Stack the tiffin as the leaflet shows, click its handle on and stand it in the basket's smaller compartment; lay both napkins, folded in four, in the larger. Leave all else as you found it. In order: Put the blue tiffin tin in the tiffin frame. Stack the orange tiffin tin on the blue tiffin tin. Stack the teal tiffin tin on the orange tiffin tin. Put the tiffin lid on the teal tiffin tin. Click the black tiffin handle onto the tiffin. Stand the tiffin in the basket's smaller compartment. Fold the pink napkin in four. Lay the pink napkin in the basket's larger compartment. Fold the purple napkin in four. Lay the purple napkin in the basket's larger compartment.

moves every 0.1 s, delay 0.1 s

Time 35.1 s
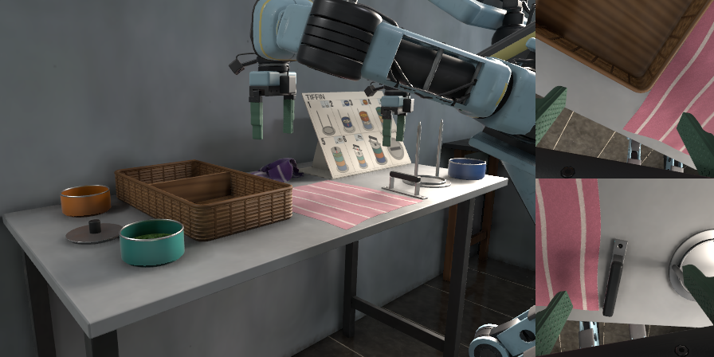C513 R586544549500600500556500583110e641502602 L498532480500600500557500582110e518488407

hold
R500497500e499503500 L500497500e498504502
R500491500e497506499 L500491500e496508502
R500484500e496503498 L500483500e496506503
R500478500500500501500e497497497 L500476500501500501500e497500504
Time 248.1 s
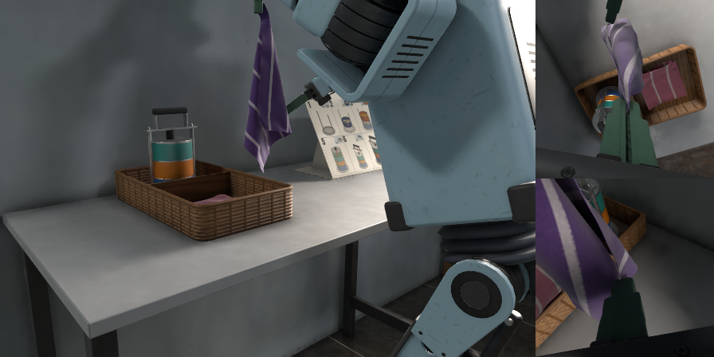C513 R508521550418557504505500600000e621480584 L491462538500600500507500400002e479434467

hold
R503500500
R507499500
R512498499
R516497500
R519496501 L500500500500498500500
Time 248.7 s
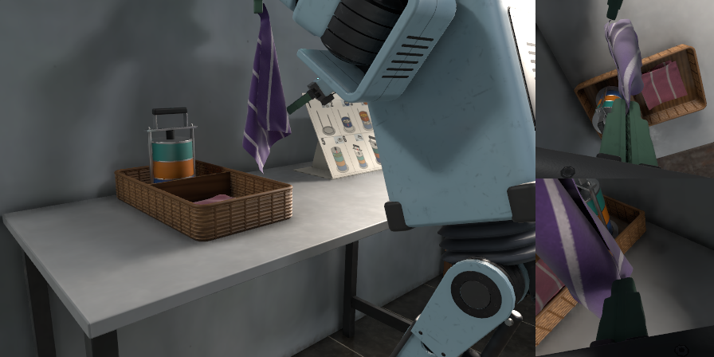C513 R511521550418557504505500600000e624480584 L491462538500600500507500400002e479434467

R521495502500501500532 L500500500500497500500
R519493504500502500500 L500500500500495500500
R516493506500503500500 L500500500500494500500
R512493507 L500500500500492500500e502496499
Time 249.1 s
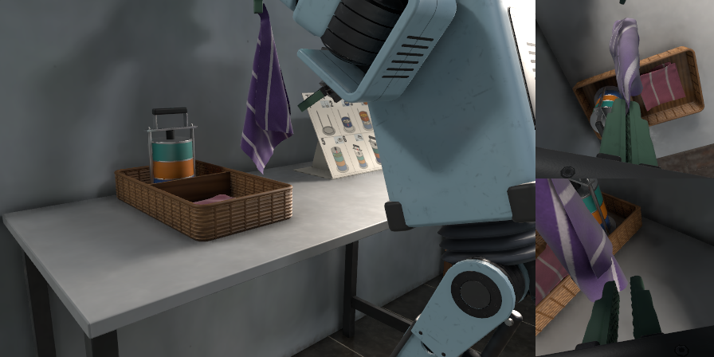C513 R520518551418557506507500600027e634479583 L491462538500600500513500401002e479434467

R509494507499502500500 L500500500500490500500
R506495505499502500500 L500499500500489500500
R504497503 L500500500500489500500
L500500500500489500500
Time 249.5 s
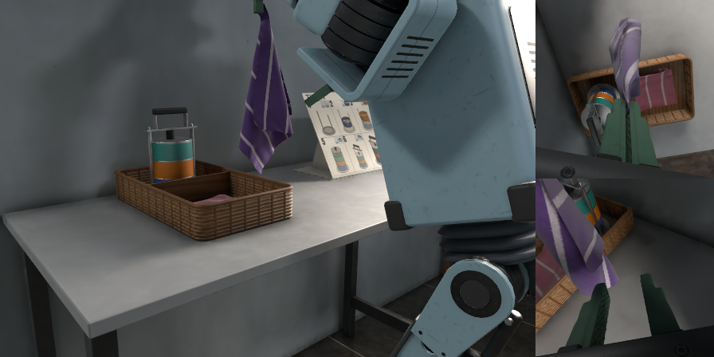C513 R524516554418557507510501600032e639478582 L491462538500600500527500404002e479433466

L500500500500489500500
L500500500500489500500
L500500500500489500500
L500500500500491500500
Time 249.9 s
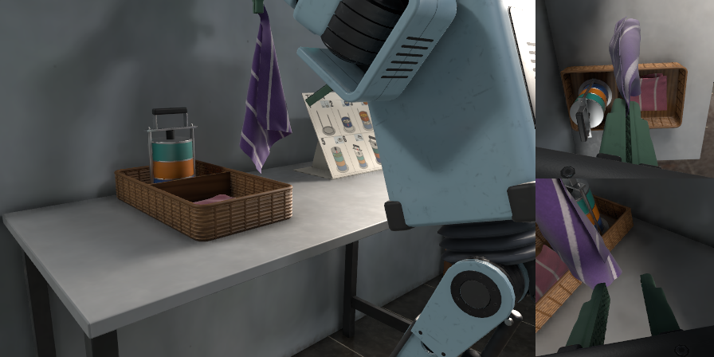C513 R524516554418557508510501600032e639478582 L491462538500600500542500409002e480433466

L500500500500493500500
L500500500500495500500
L500500500500496500500
hold
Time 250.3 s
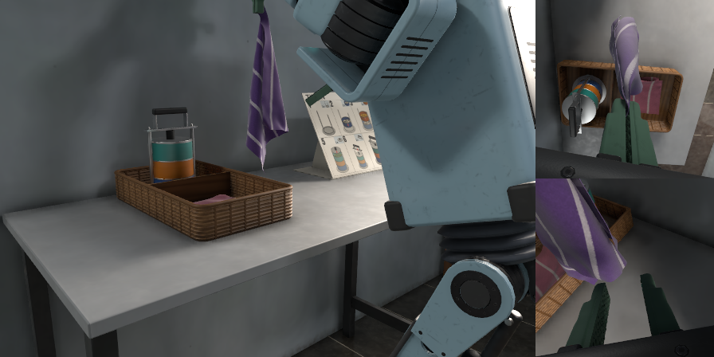C513 R524516554418557508510501600032e639478582 L491462538500600500551500414002e480433466

hold
hold
hold
R499501502500498500500
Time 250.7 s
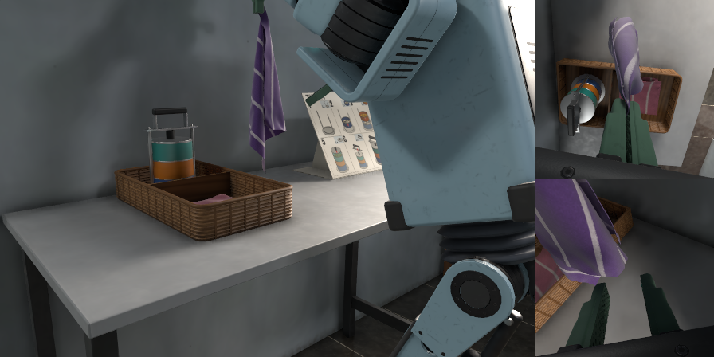C513 R524516554418557508510501600032e639478582 L491462538500600500552500415002e480433466

R498501503500496499500
R497501506500492499500
R495502507500489500500
R494502509500486500500e500486498
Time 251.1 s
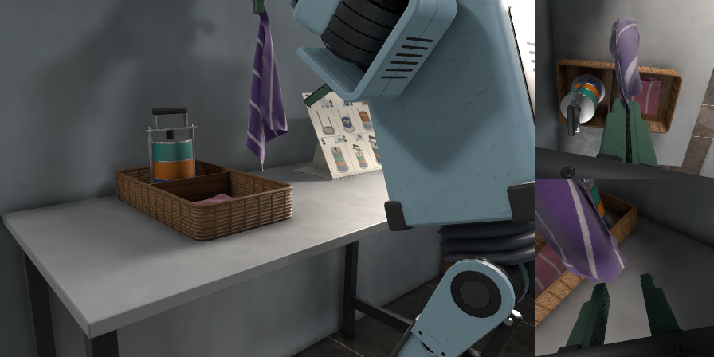C513 R523516556418558500501500600032e639477582 L491462538500600500552500415002e480433466

R493502510500484499500
R493500510500485500500
R493501509500486500500
R494501509500486500500e495512502
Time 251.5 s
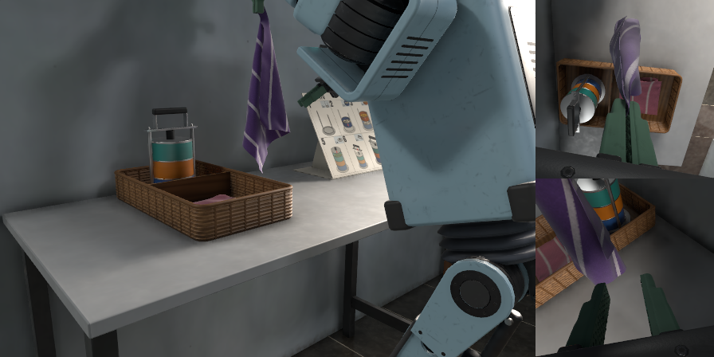C513 R520517560420558483480500598032e639471582 L491462538500600500552500415002e480432466

R495501508500486500500e495520503
R496501506500489500500 Le502497499
R497500503500492500500
R498499501
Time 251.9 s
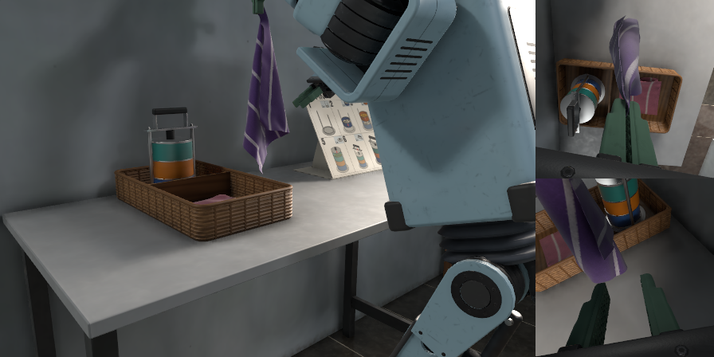C513 R518517563424558469462500593032e636477583 L491462538500600500552500415002e480432466

hold
hold
hold
hold
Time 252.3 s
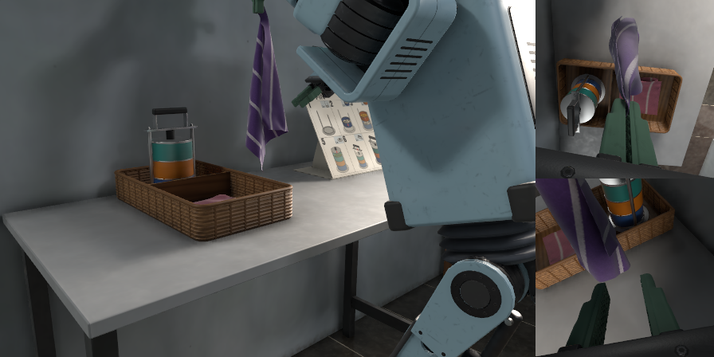C513 R518517563425558469461500592032e636477583 L491462538500600500552500415002e480432466

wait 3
R500501499500503500500
R500502498500507500500
R500502496500511501500e501482498
R500502495501512501500e500478498
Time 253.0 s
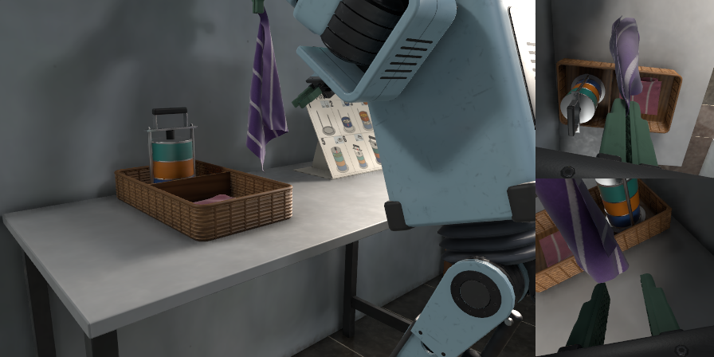C513 R518517563423558472466500594032e636476583 L491462538500600500552500415002e480432466

R500501494501513500500e497482498 L500500500
R500502494500513500500e499499500
R500500494500513501500e500512501
R500503495499514500500
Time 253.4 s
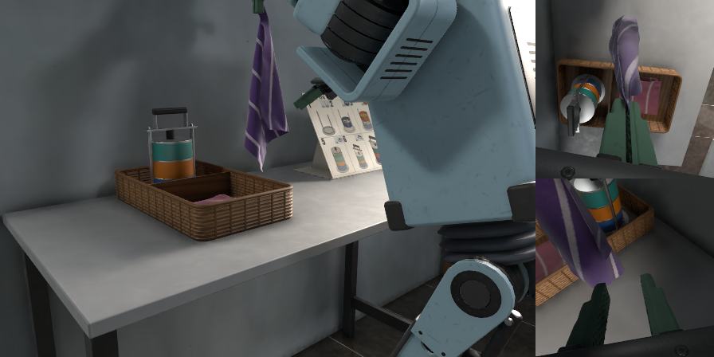C513 R518518560419557489485499599032e636472582 L491462538500600500552500415002e480432466

R498502495500515501500
R496502495500514501500
R492502497500510501500
R488503498500505501500
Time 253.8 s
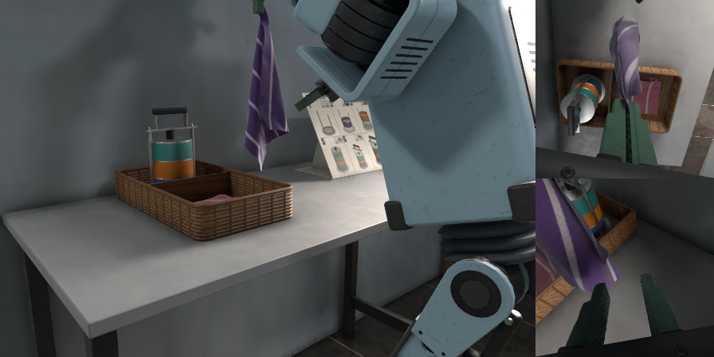C513 R517519558418557504505500600032e632478583 L491462538500600500552500415002e480432466

R489504499
R493503500
hold
hold
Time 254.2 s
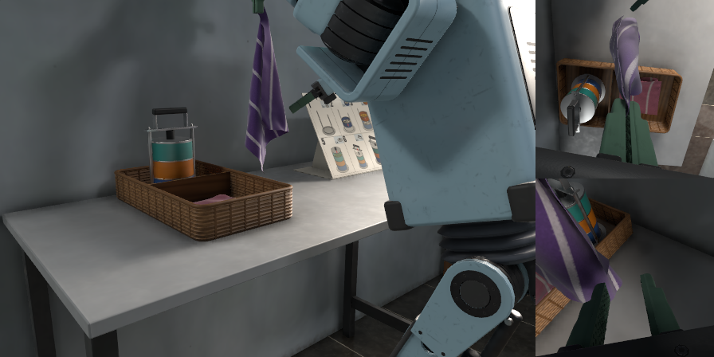C513 R513521558418557507508500600032e629480584 L491462538500600500552500415002e480432466

R500500500500500499524
hold
R500500500500500500500
hold
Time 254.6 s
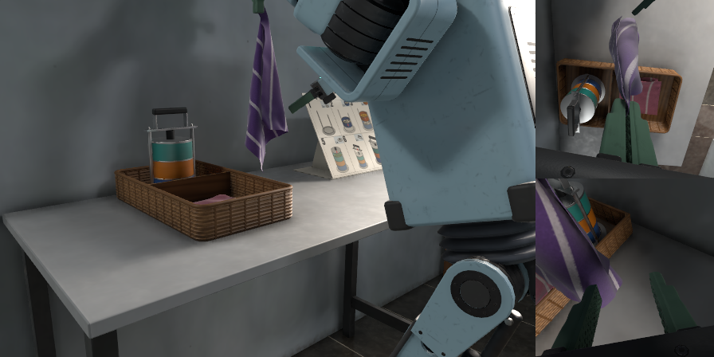C513 R513521558418557507508500600056e628479584 L491462538500600500552500415002e480432466

R500500500
hold
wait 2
R500500499500500500472
R499501498
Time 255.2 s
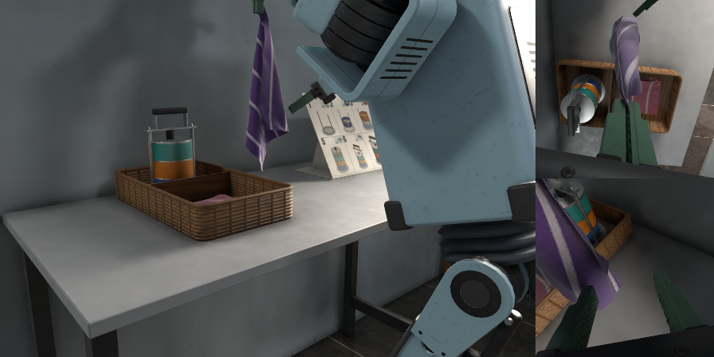C513 R513521558418557507508500600056e628479584 L491462538500600500552500415002e480432466

R499501496
R498501496
R495501497
R491502500
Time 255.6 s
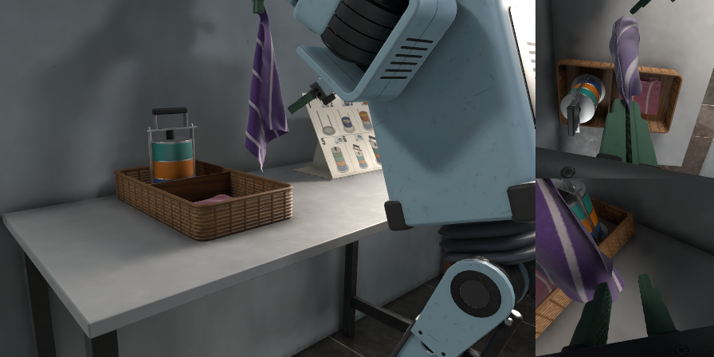C513 R512521556418557506508500600028e627480584 L491462538500600500552500415002e480432466

R489502501
R489501502
R493501504
R496500507
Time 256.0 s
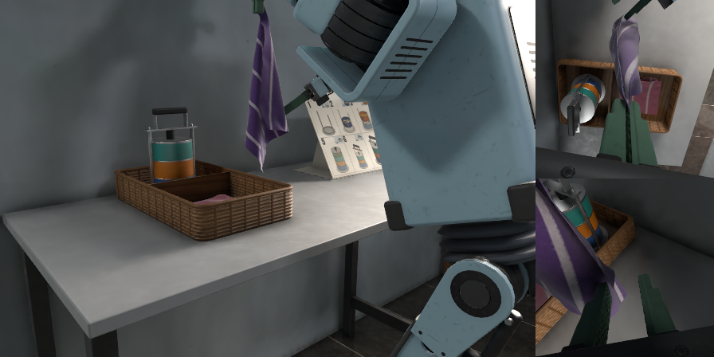C513 R508522557418557506508500600028e623480584 L491462538500600500552500415002e480432466

R495500506
R492500505e491495499
R491501502
R492500501
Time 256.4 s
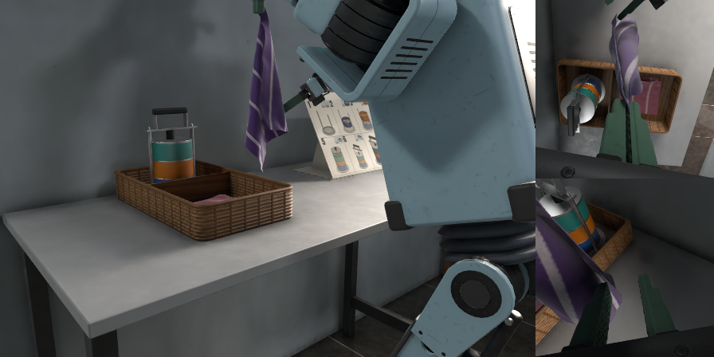C513 R505522559418557507508500600028e621479584 L491462538500600500552500415002e480432466

R495500500
hold
hold
R500500500500500499472
hold
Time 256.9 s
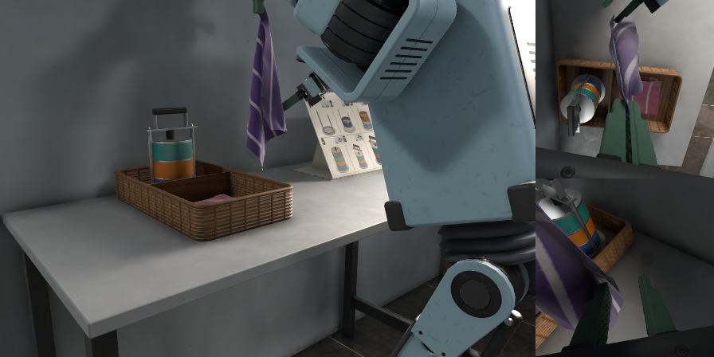C513 R503522559418557506508500600028e619479584 L491462538500600500552500415002e480432466

hold
hold
hold
hold
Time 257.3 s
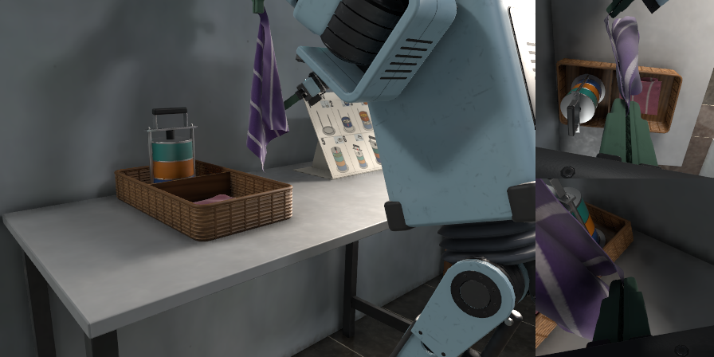C513 R503522559419558506508500600001e619479583 L491462538500600500552500415002e480432466

hold
hold
hold
hold
